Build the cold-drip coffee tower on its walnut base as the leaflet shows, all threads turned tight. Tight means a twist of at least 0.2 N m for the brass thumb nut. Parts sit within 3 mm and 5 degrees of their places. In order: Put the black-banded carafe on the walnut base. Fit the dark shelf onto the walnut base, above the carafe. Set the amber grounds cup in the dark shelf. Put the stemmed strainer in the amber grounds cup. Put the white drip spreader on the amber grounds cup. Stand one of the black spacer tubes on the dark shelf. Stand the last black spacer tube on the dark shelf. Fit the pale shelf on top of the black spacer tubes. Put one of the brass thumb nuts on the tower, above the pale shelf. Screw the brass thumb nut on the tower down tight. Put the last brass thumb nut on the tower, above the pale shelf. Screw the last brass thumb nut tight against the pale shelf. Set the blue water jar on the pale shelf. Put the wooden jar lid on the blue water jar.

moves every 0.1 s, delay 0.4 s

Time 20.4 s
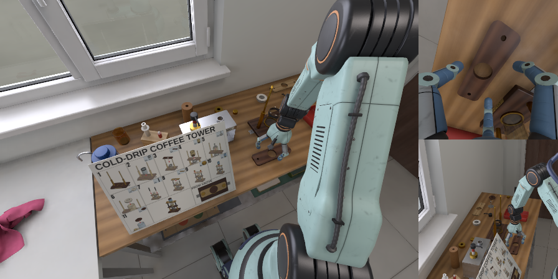C554 R571672358500600500460500592099t500442646i550529647m450529647e557533317

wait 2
R500505501
R500510501
R500511502
R500509502
hold
R500501500
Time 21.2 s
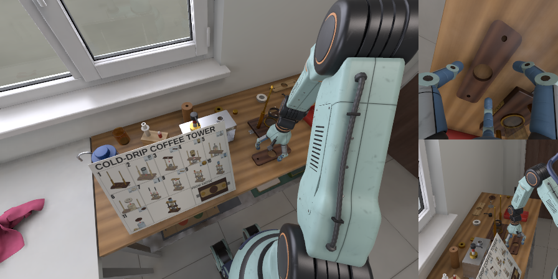C554 R571673358500600500460500592099t500442646i550529647m450529647e557533318

R500500500
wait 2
R500501500
R500502500
R500502500
R500500500
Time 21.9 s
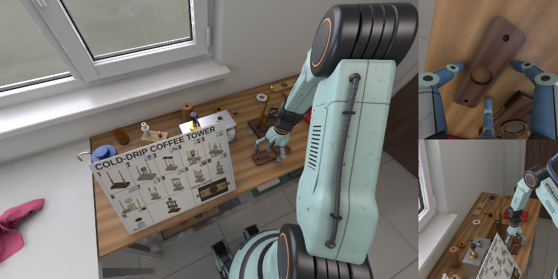C554 R571676359500600500460500592099t500442646i550528647m450529647e557536320

Rm499501500
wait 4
R500501500t500506500i495497500m505497500
R500502500t500512500i490494500m510494500
R500502500i490494500m510494500
Rt500507500i490494500m510494500
Rt500492500i490495500m510494500
